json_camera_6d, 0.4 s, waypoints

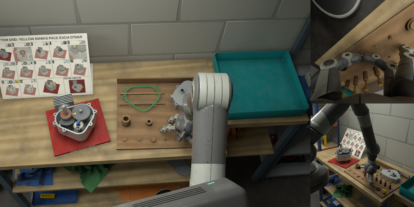R 137 152 1587, -4 54 84, -82 -51 28, 0, tips 0 -14 158, 30 108 170, 0 10 160, -30 107 169. Base. Camera 1441, 4 -54 -84
{"arm": {"position": [0.137, 0.152, 1.587], "rotation": [-0.576, 0.675, -0.461, -0.816, -0.505, 0.281], "gripper": 0.000, "thumb": [0.000, -0.014, 0.158], "index": [0.030, 0.108, 0.170], "middle": [0.000, 0.010, 0.160], "ring": [-0.030, 0.107, 0.169]}, "base": [0.000, 0.000, 0.000]}

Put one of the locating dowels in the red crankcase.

{"arm": {"position": [0.138, 0.145, 1.576], "rotation": [-0.576, 0.675, -0.461, -0.816, -0.505, 0.280], "gripper": 0.000, "thumb": [0.000, -0.010, 0.155], "index": [0.030, 0.098, 0.175], "middle": [0.000, 0.002, 0.156], "ring": [-0.030, 0.096, 0.176]}, "base": [0.000, 0.000, 0.000]}
